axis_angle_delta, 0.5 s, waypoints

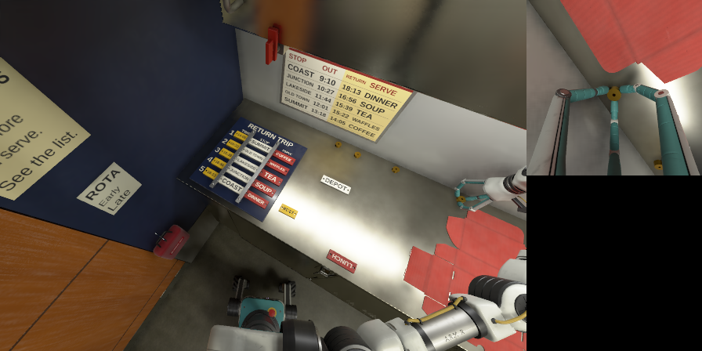R 593 -746 14, 16 -7 -99, -7 99 -8, 23, tips 0 -18 199, 16 9 199, -15 9 199. Base. Camera 215 -5 819, 45 5 -89, 10 -99 -1

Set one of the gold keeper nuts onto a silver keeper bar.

position: 0.0 0.1 2.3; rotation: 0.98 -0.17 0.06 0.3; gripper: 0.8; thumb: 0.0 0.4 -0.1; index: -0.5 -0.3 -0.2; middle: 0.6 -0.3 -0.2
base: 0.0 0.0 0.0
